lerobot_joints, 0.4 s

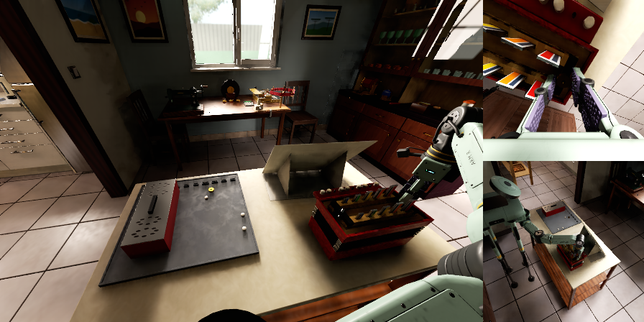R joints 88 104 -83 49 -84 105 -65, 526 -585 182, 0 0 -100, 46 -89 0, 29. Torso joints 615. Base. Camera 243 -11 571, 81 -11 -58, -13 -99 0
{"j1.pos": 88.4, "j2.pos": 103.8, "j3.pos": -82.5, "j4.pos": 49.3, "j5.pos": -84.0, "j6.pos": 104.7, "j7.pos": -64.8, "grip.pos": 24, "t1.pos": 614.8, "forward.pos": 0.0, "left.pos": 0.0, "turn_left.pos": 0.0}

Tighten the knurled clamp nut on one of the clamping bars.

{"j1.pos": 88.3, "j2.pos": 103.5, "j3.pos": -82.0, "j4.pos": 49.4, "j5.pos": -84.6, "j6.pos": 105.1, "j7.pos": -103.2, "grip.pos": 16, "t1.pos": 614.8, "forward.pos": 0.0, "left.pos": -0.1, "turn_left.pos": 0.0}
